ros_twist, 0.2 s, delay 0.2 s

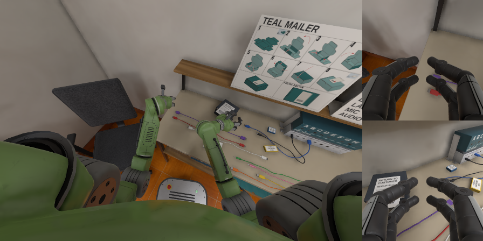R 500 -244 155, 58 -70 -41, -76 -65 3, 13, tips 18 -15 146, 18 14 146, -18 14 146, -18 -14 147. L 585 157 161, 74 -2 -67, -2 -100 1, 13, tips 18 15 146, 18 -14 147, -18 -14 147, -18 14 147. Base. Camera 100 9 733, 52 7 -85, 13 -99 0

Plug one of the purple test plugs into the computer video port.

right_twist: {linear: {x: -0.025, y: -0.078, z: -0.039}, angular: {x: -0.08, y: -0.02, z: -0.72}}
right_gripper: {position: 0.013}
right_thumb: {thumb_x: 0.000, thumb_y: 0.000, thumb_z: 0.000}
right_index: {index_x: 0.000, index_y: 0.000, index_z: 0.000}
right_middle: {middle_x: 0.000, middle_y: 0.000, middle_z: 0.000}
right_ring: {ring_x: 0.000, ring_y: 0.000, ring_z: 0.000}
left_twist: {linear: {x: 0.000, y: 0.000, z: 0.000}, angular: {x: 0.00, y: 0.00, z: 0.00}}
left_gripper: {position: 0.013}
left_thumb: {thumb_x: 0.000, thumb_y: 0.000, thumb_z: 0.000}
left_index: {index_x: 0.000, index_y: 0.000, index_z: 0.000}
left_middle: {middle_x: 0.000, middle_y: 0.000, middle_z: 0.000}
left_ring: {ring_x: 0.000, ring_y: 0.000, ring_z: 0.000}
cmd_vel: {linear: {x: 0.000, y: 0.000}, angular: {z: 0.00}}
